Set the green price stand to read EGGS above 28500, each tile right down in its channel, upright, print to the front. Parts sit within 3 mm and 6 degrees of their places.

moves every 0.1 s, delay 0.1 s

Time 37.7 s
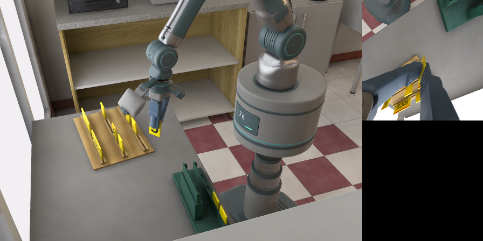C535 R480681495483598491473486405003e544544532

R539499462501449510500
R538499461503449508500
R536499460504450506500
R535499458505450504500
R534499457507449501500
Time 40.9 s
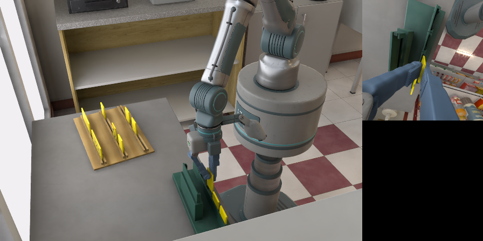C535 R519689444505599487595499530003e552554505

R499503501
R498502501
R498501501
hold
R499500502
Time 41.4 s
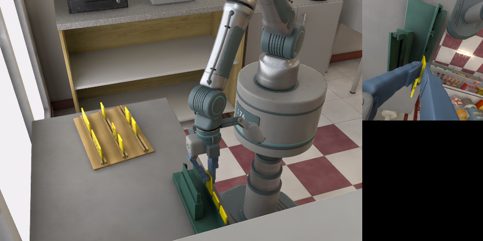C535 R519691444505599487595499530003e551555504

R499501504
R499502503501500500500
R500503501503500501500
R501504500506500502500
R502504499507500503500
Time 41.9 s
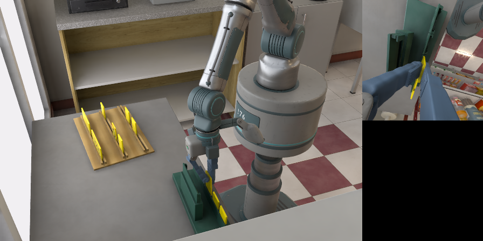C535 R519692444505599489595499530003e551557502

R502504499507500503500
R501503500505500502500
R501503500504500502500
R501504500
R501505501
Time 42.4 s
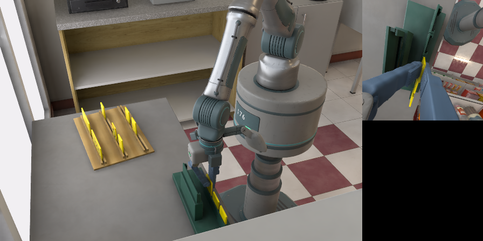C535 R519694443501600499596500530003e552560498

R501504502
R501503502
R501503501
R501503501
R501503501
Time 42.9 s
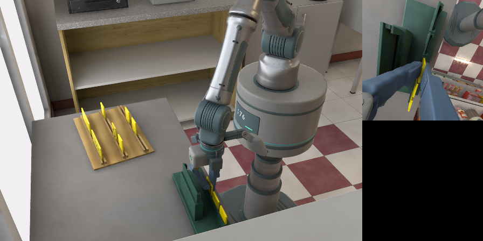C535 R519697443500600500596500530003e552561497

R501504501
R501504501
R501504501
hold
hold
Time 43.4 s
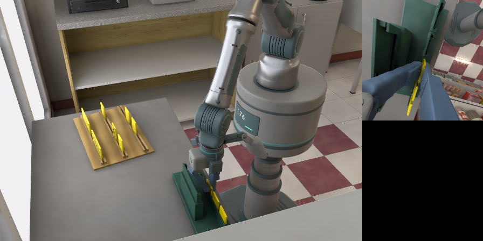C535 R519699443500600499595500530003e551562496

R500499501
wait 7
R500499501500500500510
R500499501500500500508
hold
hold
R501497502
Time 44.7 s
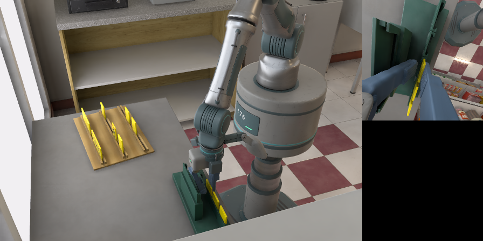C535 R519699443501600500596499530014e551563496

R502490502
R502480503500501500500
R497464508499506500500
R489454516498514501506
R477458527495525502500
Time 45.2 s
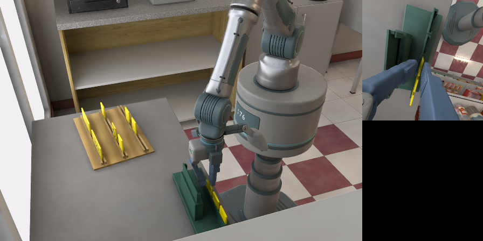C535 R518687446500600498598500521014e554555504

R469472537492535504500
R460487545489543505500
R456495548487547505500
R454498549486549504500
R453498548486549504500
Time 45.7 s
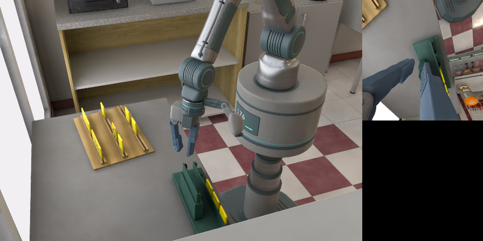C535 R498680467486598483586503449020e551545522

R452498548487549502500
R450499547489548500500
R449500546491548496500
R448500544493548493500
R448500543496549490500
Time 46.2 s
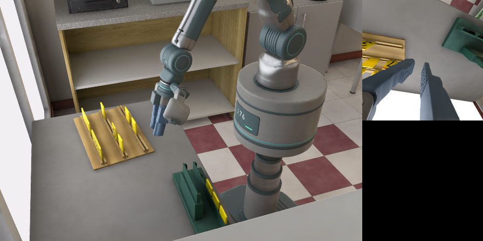C535 R473680491475595483518487402020e542545533

R448500543498549488500
R447500541499549486500
R446500540500549486500
R447500537502547487500
R451502534503544488500
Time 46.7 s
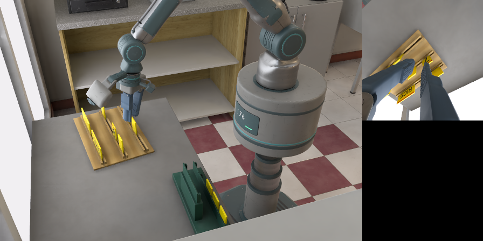C535 R446680512491599496435491424020e523557538

R461512526502536491500
R472522519502527495500
R485525510501515499500
R494520504501506501500
R500511500500501501500
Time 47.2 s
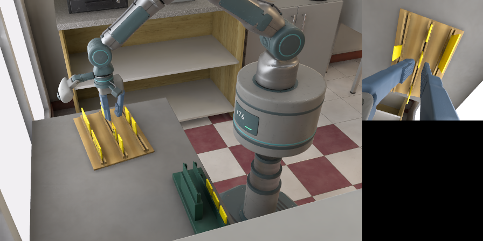C535 R433689521500600500410500457020e510571540

hold
hold
hold
R502499499
hold
hold
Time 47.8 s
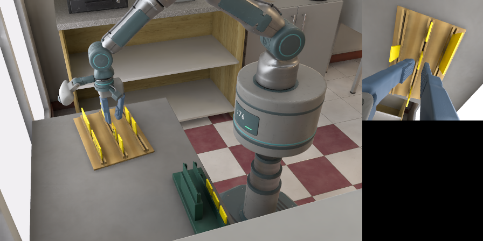C535 R433691520500600500410500457020e509571540

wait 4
R502499499
R502499498
hold
hold
hold
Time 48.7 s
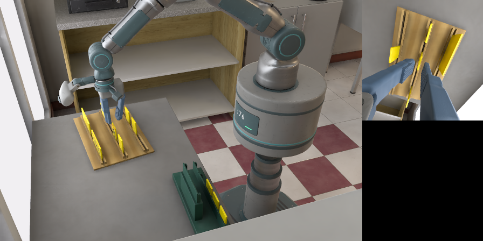C535 R433691520500600500410500457020e509571540

R502501500
R501505499
R501512499
R501518500
R504521501500500501500
R505521502
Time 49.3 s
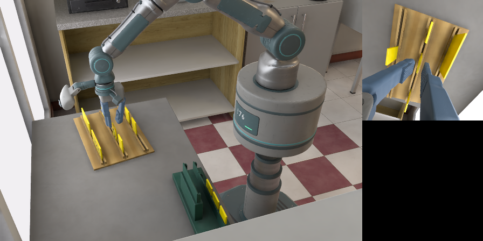C535 R433697520500600500410500457020e507575539

R506515502
R504509501
hold
R502500500
hold
